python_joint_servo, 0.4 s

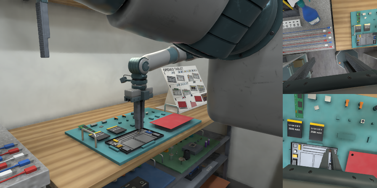R joints 86 31 -102 117 80 -79 -91, 504 -104 42, 0 -1 -100, -3 -100 1, 10. L joints 123 67 -95 122 -65 105 -122, 439 367 349, 0 0 -100, 0 -100 0, 128. Torso joints 692. Base. Camera -35 497 345, 65 -74 -20, -75 -66 0
right.servo_j([1.493, 0.539, -1.776, 2.039, 1.395, -1.387, -1.587])
right.gripper.move(0.010)
left.servo_j([2.147, 1.170, -1.656, 2.129, -1.138, 1.825, -2.136])
left.gripper.move(0.128)
torso.move(0.692)
base.move(0.000, 0.000, 0.000)

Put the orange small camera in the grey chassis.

right.servo_j([1.477, 0.535, -1.782, 2.033, 1.379, -1.377, -1.586])
right.gripper.move(0.009)
